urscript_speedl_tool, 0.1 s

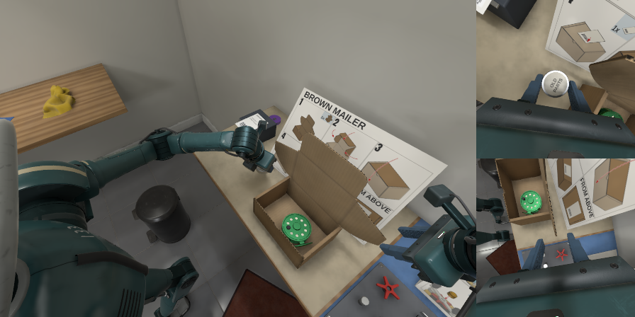R 294 452 147, -13 90 41, 82 -14 55, 45. L 55 586 448, 27 91 32, 78 -1 -62, 49. Base. Camera 1502, -4 77 63, 100 5 0

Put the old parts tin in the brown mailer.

speedl(in_tool([0.000, 0.000, 0.000, 0.00, 0.00, 0.00]), a=5) # right
rq_move(150) # right
speedl(in_tool([-0.036, 0.136, -0.145, 0.32, -0.01, -0.64]), a=5) # left
rq_move(153) # left
set_base([0.000, 0.000, 0.00])
